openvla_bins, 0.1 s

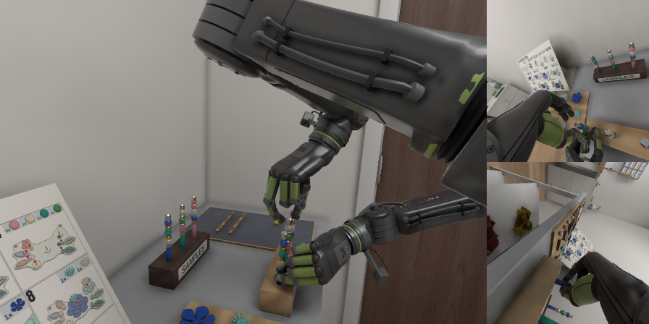R 76 216 584, -90 28 34, -29 19 -94, 0, tips 15 37 124, 17 57 126, 7 44 67, -10 40 60, -21 40 54. L 82 95 558, -4 98 20, 92 -4 38, 21, tips 15 -28 125, 24 -64 126, 7 -64 126, -10 -41 66, -21 -39 59. Base. Camera 404, 3 -98 -21

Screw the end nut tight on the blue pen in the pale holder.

128 128 128 128 128 128 0 128 128 128 128 128 128 128 128 128 128 128 128 128 128 128 127 134 129 128 128 128 56 128 128 128 128 128 128 128 128 128 128 128 128 128 128 128 128 128 128
